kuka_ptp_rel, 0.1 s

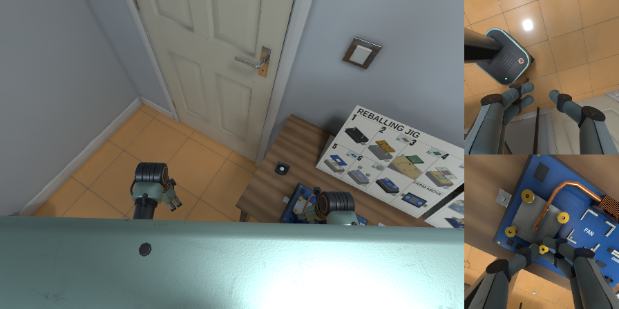R joints -26 8 103 8 -77 89, 255 -278 47, 0 0 -100, 5 -100 0, 4, tips 0 -12 145, 12 11 146, -12 9 147. L joints -18 -3 104 -4 -88 -140, 306 231 82, -3 3 -100, 77 64 -1, 24, tips 0 21 145, 12 -20 147, -12 -20 146. Torso joints 932. Base. Camera 112 1 872, 44 1 -90, 3 -100 0

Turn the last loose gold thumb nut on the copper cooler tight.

R: PTP_REL {A1 -0.06, A2 -0.21, A3 0.06, A4 -0.42, A5 0.22, A6 12.27}
R: GRIP(0.0)
L: GRIP(24.0)
